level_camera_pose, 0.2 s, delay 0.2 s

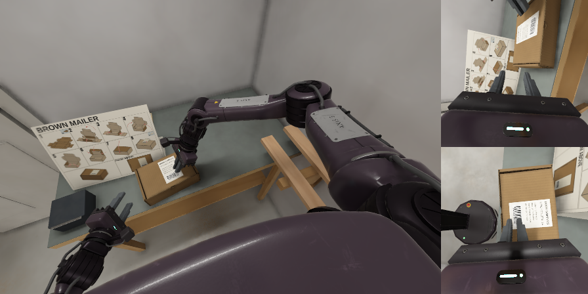R -174 606 327, -43 87 -25, -51 0 86, 9. L -319 565 179, -4 45 89, 26 87 -43, 40. Base. Head -20 54. Camera 735, 0 81 58, 100 0 0
R456652332457587475449500586009 L420641295496545589526587457040 B500500500 E500500

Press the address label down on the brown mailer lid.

R475640338457587474449500586040 L421641295496545589526587457040
